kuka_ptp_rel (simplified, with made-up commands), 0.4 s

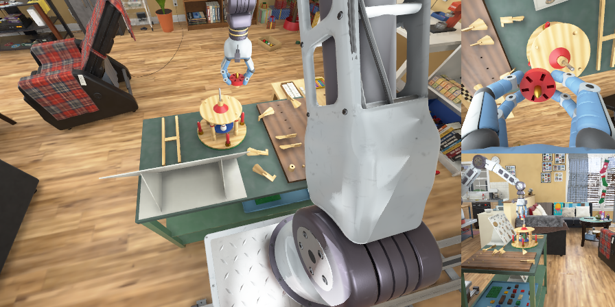R joints -1 38 90 0 52 -75, 846 9 288, 1 0 -100, 24 97 0, 42, tips 19 -29 146, 18 28 146, -18 28 146, -18 -29 146. Torso joints 504. Base. Camera 230 174 703, 55 -13 -82, -22 -98 0

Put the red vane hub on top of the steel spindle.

PTP_REL {A1 -3.36, A2 2.39, A3 -6.48, A4 -0.21, A5 4.26, A6 -5.96}
GRIP(27.0)
